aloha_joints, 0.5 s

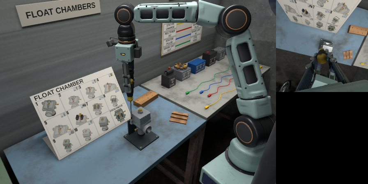R joints 16 27 67 79 -24 90 11, 447 236 299, -1 0 -100, 61 -79 -1, 31. Torso joints 284. Base. Camera -198 622 719, 71 -47 -52, -56 -82 -3
[0.273, 0.477, 1.162, 1.384, -0.424, 1.564, 0.191, 0.22, 0.284, 0.000, 0.000, 0.000]

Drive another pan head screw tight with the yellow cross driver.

[0.141, 0.379, 0.906, 1.406, -0.292, 1.511, 1.258, 0.16, 0.283, 0.000, 0.000, 0.000]
